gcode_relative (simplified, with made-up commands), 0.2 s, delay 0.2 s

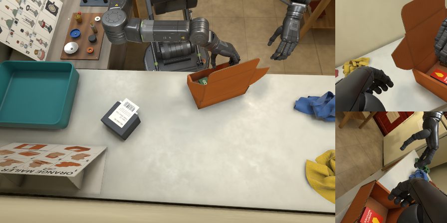R 523 88 888, 26 3 -96, 0 100 3, 56, tips 15 11 124, 21 83 126, 4 83 125, -13 83 121, -27 85 109. L 520 300 912, 9 -31 -95, -96 23 -16, 66, tips 15 -6 124, 21 -87 125, 4 -87 125, -12 -88 122, -28 -90 109. Base. Camera 1016 -222 1709, -38 4 -93, 21 98 -4

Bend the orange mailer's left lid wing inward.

T1 G91 G1 X8.6 Y0.6 Z-40.6 A0.1 B0.1 C0.5 S56.1
T2 G91 G1 X19.9 Y-8.1 Z-5.3 A-3.8 B1.0 C5.9 S66.0
